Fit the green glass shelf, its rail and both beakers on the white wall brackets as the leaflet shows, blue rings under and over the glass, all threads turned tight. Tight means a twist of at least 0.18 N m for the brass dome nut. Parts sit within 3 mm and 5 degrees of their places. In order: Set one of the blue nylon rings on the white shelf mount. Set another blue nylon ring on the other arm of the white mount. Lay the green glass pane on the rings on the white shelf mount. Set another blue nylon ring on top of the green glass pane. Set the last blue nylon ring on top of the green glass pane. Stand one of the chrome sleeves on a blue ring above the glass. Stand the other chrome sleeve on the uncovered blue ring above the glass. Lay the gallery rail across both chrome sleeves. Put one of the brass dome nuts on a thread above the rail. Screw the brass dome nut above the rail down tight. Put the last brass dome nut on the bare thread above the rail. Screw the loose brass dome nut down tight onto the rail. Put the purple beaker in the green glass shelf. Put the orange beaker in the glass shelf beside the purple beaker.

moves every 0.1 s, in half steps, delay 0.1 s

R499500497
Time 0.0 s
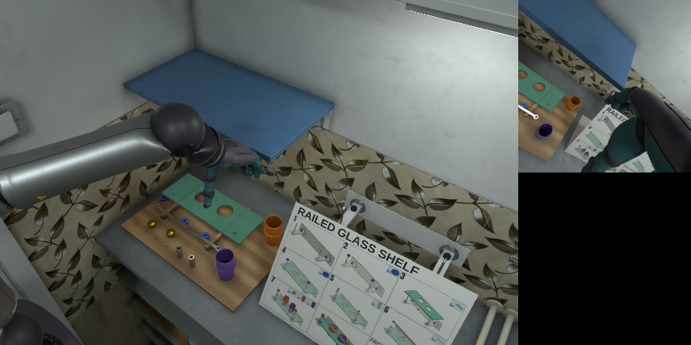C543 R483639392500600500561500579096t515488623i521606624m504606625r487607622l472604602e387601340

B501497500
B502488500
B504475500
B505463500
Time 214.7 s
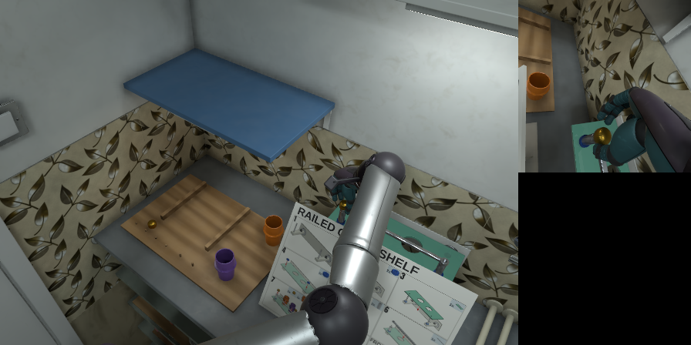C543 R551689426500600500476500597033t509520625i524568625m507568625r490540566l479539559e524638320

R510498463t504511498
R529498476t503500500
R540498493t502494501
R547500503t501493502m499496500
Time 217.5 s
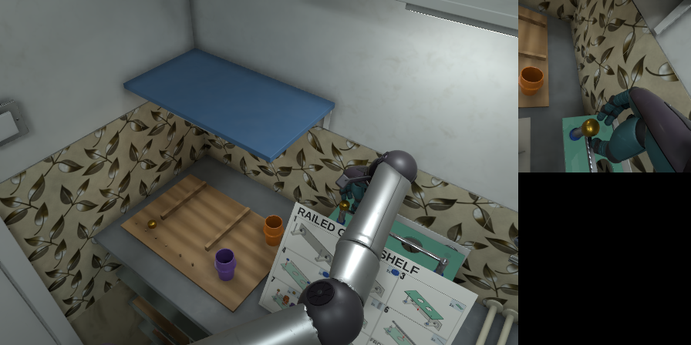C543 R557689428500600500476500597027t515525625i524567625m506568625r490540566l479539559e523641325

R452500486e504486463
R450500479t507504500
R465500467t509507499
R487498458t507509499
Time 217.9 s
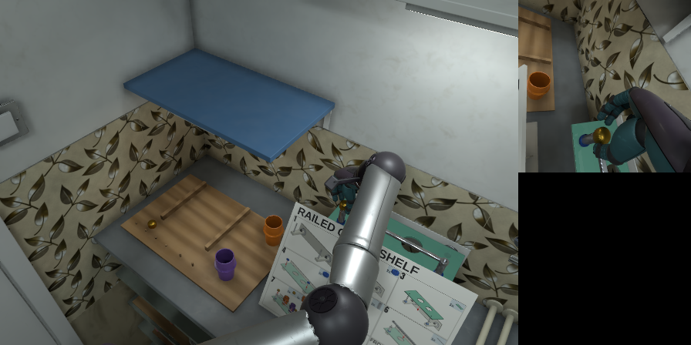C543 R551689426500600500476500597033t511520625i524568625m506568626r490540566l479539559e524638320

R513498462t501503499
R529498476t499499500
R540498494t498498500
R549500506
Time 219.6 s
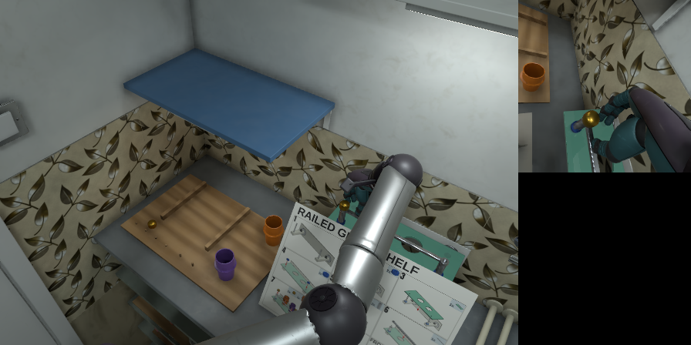C543 R560689425500600500476500597027t515524625i523565625m506568625r490540566l479539559e524641324

R455502508t500502499i500502501
R451500494
R450500485t503503500e504484463
R450500479t508504500
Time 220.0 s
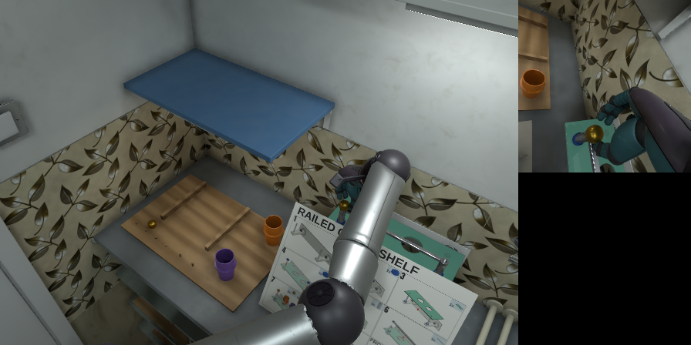C543 R555689428501600500476500597029t508523624i523568626m506568625r490540566l479539559e523639323

R463500466t511507500
R484498459t509509499
R513498462t502503500
R529498476t498499500
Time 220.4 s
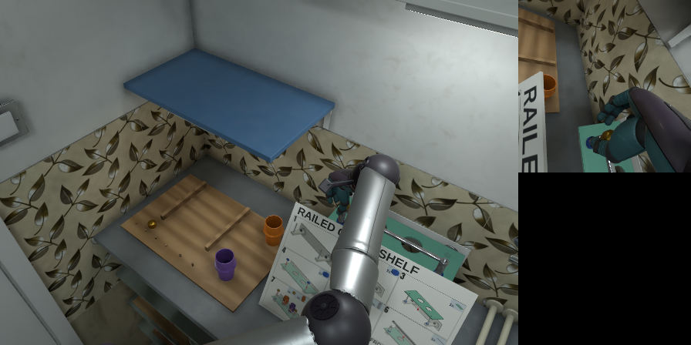C543 R549689424500600500476500597026t517527624i523568626m506568625r490540566l479539559e524637316

R540498494
R547500505
R552500509m499494499
R549500512m499493498
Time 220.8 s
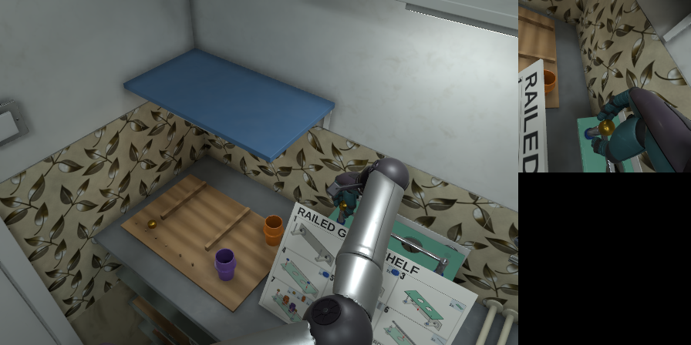C543 R553689422500600500476500597029t515526624i524568626m507573627r490540566l479539559e524638317

R530500525m499495499
R507500536i499494498m500500499
R478498533i500496498m500501500
R463498523i500499499
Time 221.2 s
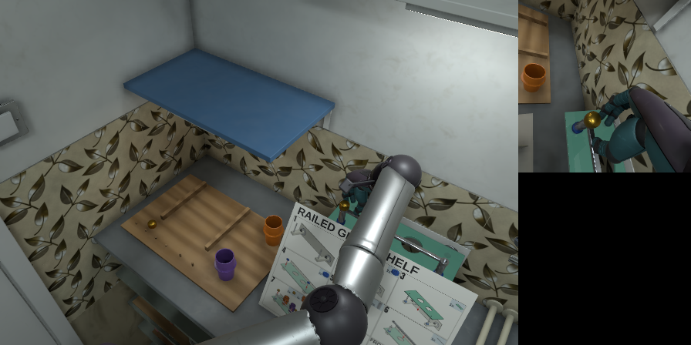C543 R559689425500600500476500597026t515526624i523568625m506566625r490540566l479539559e524641323

R455498508i500501501m500501501
R453500495e502488475
R451500488
R450500479t507504500
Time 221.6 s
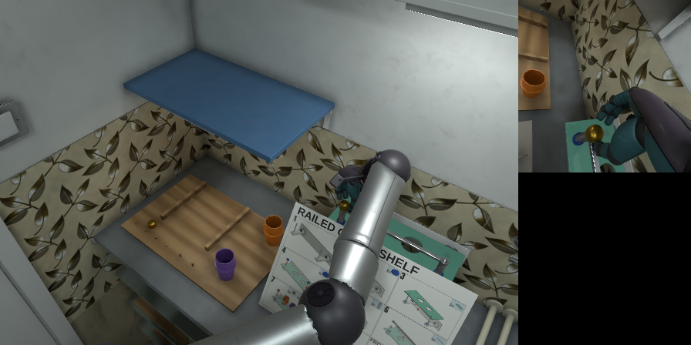C543 R555689428500600500476500597030t509523624i523568625m506568625r490540566l479539559e523639323

R465498467t509507500
R485498457t508509500
R513498462t502503500
R529500476t499500500
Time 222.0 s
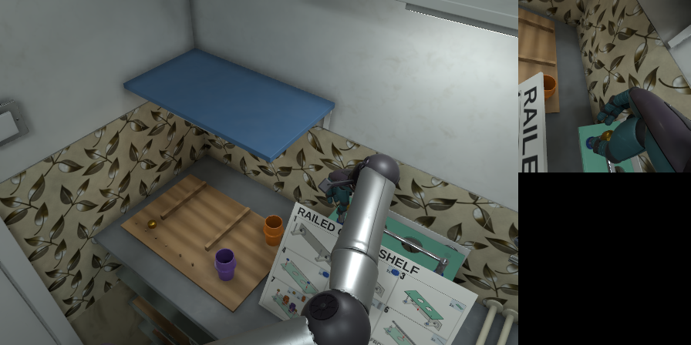C543 R549689424500600500476500597026t517527624i523568626m506568626r490540566l479539559e524637316

R540500494t497498500
R549500506m500497499
R552500509m499494498
R549500512
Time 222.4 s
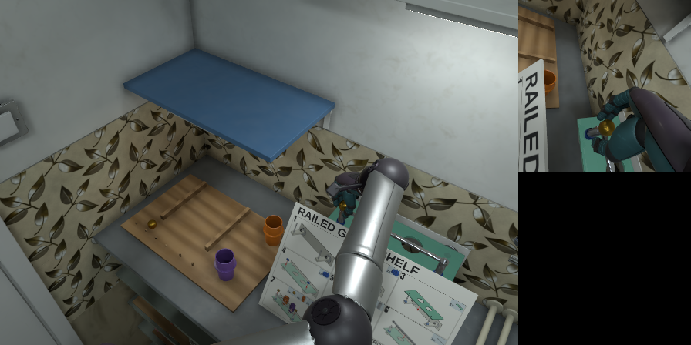C543 R553689422500600500476500597029t515526624i524568626m507573627r490540566l479539559e524638317

R530500525m500496499
R507498536i499494499m501500500
R482498534i499495498m500501500
R466498526t493506499i500499500
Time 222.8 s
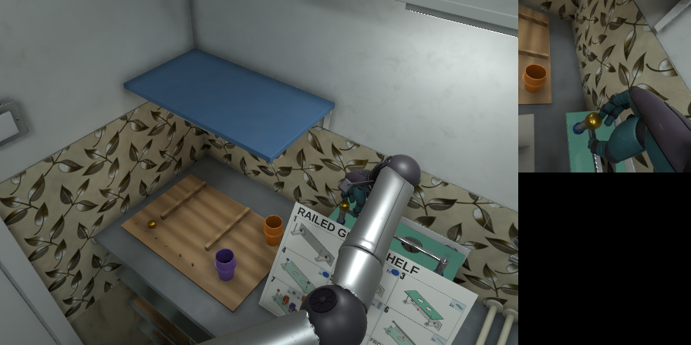C543 R559689425499600500476500597031t520521625i524568626m506566625r490540566l479539559e524641323

R458498513t493511498
R453498501t492513498e502488475
R455498489t494514497
R456498481t498515497
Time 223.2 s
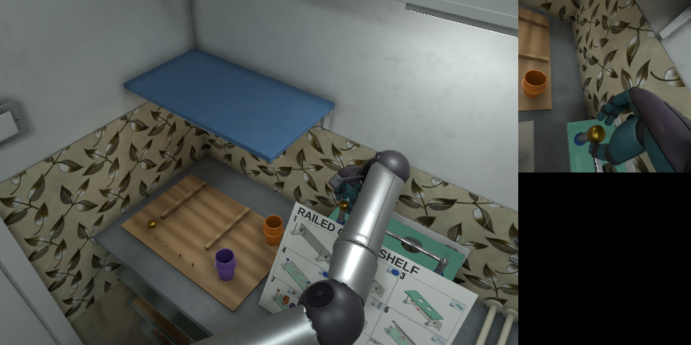C543 R554689427500600499477501597034t514518625i524567626m506568625r490540566l479539559e523639323

R466496470t503515497
R484496459t505515498
R508496465t505512498
R529498478t503500501
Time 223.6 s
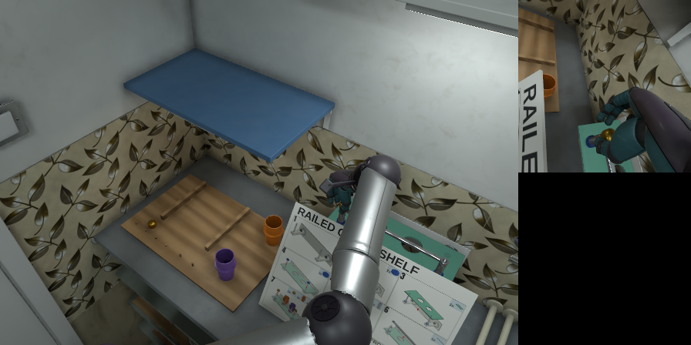C543 R549689424500600500476500597021t512531623i524567626m506568625r490540566l479539559e524637316

R540500494t502493502
R547500505t501491502m500497500
R550500508m500494499
R547500510m500493499
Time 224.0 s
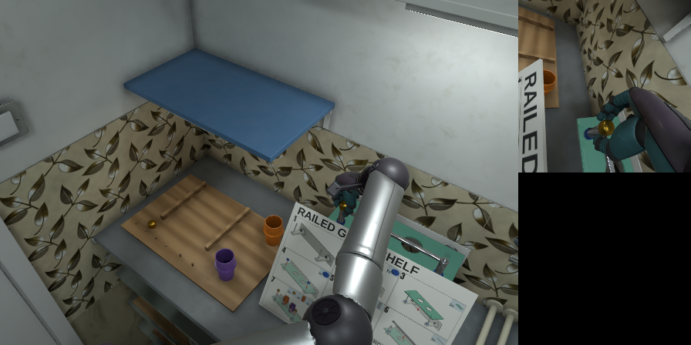C543 R553689422500600500476500597026t515529624i524568626m507573626r490540566l479539559e524638317

R538500506i499496499
Rm499500500
Ri499494498m500501500
hold
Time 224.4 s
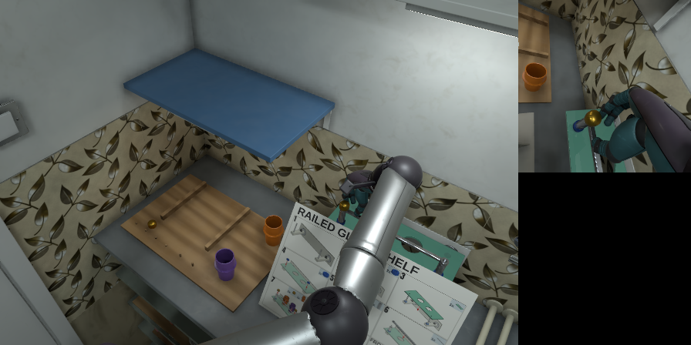C543 R560689423500600500476500597027t515526624i524570626m506566625r490540566l479539559e524641321

Rm500501500
hold
R497500501
R490498518i500499500
R483498532
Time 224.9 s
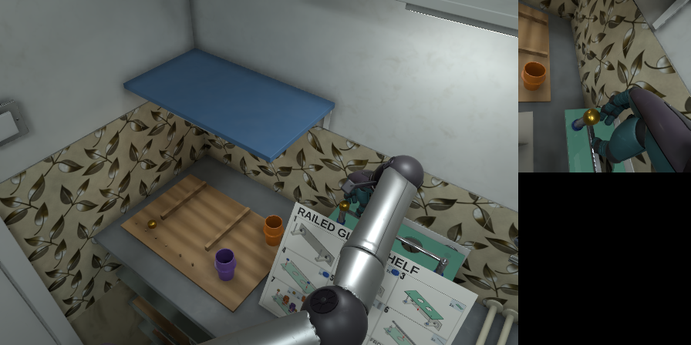C543 R560689424500600500476500597026t515526624i523566625m506568625r490540566l479539559e524641322

R470500534i500500501
R461500523i500502501
R456500506
R454500493
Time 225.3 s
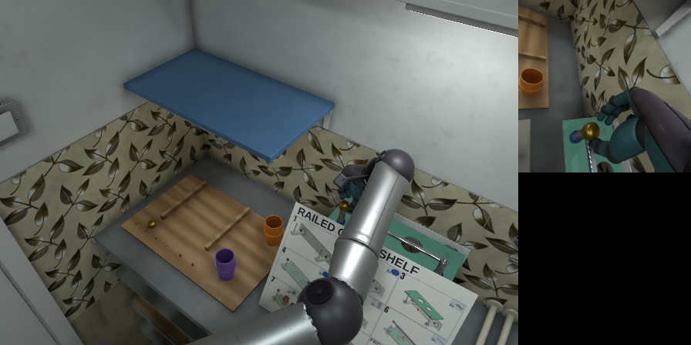C543 R556689428500600500476500597028t513524624i523567625m506568625r490540566l479539559e523641325

R450500485e504486463
R450500479t508503500
R463498466t511506500
R485496457t508509499
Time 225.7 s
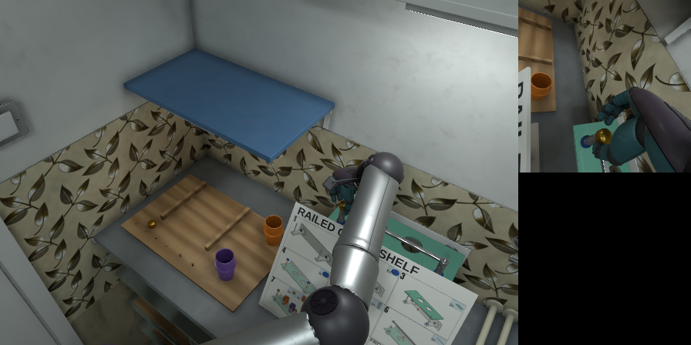C543 R550689426500600500476500597031t513521625i523568626m506568625r490540566l479539559e524638320

R513498462t502503500
R529498476t498500500
R540500494
R547500505t498499500
